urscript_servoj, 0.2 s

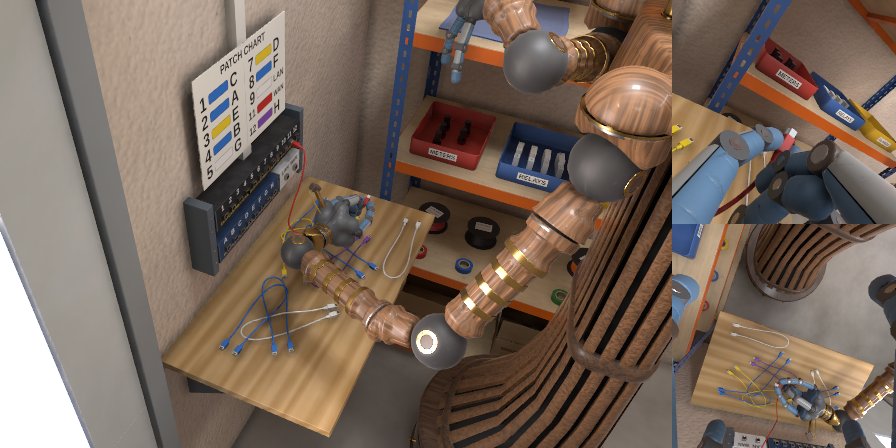R joints -73 103 59 137 -131 -112 -138, 356 -165 592, -20 15 -97, 43 90 5, 195, tips 0 -110 179, 109 0 179, 0 109 179, -109 0 179. L joints 52 36 -84 82 -59 78 -100, 573 -15 208, -28 -95 -10, -16 -5 99, 0, tips 0 -20 149, 13 -2 181, 0 24 107, -13 -2 182. Torso joints 492. Base. Camera 266 1226 1254, 22 -72 -66, -94 -34 5
servoj([-1.2666, 1.7980, 1.0232, 2.3960, -2.2785, -1.9538, -2.4135]) # right
rq_move(0) # right
set_thumb([0.000, -0.110, 0.179]) # right
set_index([0.109, 0.000, 0.179]) # right
set_middle([0.000, 0.109, 0.179]) # right
set_ring([-0.109, 0.000, 0.179]) # right
servoj([0.9112, 0.6356, -1.4727, 1.4386, -1.0318, 1.3543, -1.7417]) # left
rq_move(255) # left
set_thumb([0.000, -0.020, 0.149]) # left
set_index([0.013, -0.002, 0.181]) # left
set_middle([0.000, 0.024, 0.107]) # left
set_ring([-0.013, -0.002, 0.182]) # left
set_torso([0.492])
set_base([0.000, 0.000, 0.0000])

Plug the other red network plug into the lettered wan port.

servoj([0.9643, 0.5746, -1.4817, 1.4596, -1.0192, 1.2802, -1.6601]) # left
set_thumb([0.000, -0.026, 0.143]) # left
set_index([0.001, -0.002, 0.175]) # left
set_middle([0.000, 0.026, 0.113]) # left
set_ring([-0.002, -0.001, 0.176]) # left
set_base([0.000, 0.000, 0.0003])
